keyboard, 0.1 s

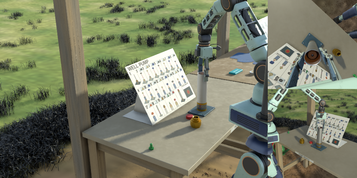R 377 635 1864, -1 100 0, 27 0 -96, 58. Base. Camera 1656, -2 35 94, 100 4 0

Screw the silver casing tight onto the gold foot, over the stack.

> e12 x9
